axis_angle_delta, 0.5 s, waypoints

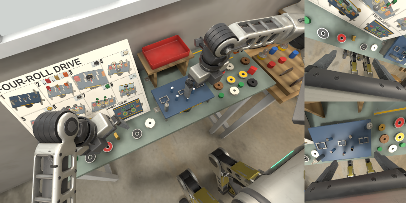R 403 -24 132, 0 0 -100, 0 -100 0, 110. L 399 332 133, 1 -26 -96, 10 -96 26, 110. Camera 211 267 624, 42 -20 -89, -51 -86 -4

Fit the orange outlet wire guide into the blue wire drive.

right position: 0.0 0.0 0.0; rotation: 0.31 0.20 0.93 0.1
left position: 3.7 -0.9 -0.1; rotation: 0.93 -0.02 -0.36 15.2
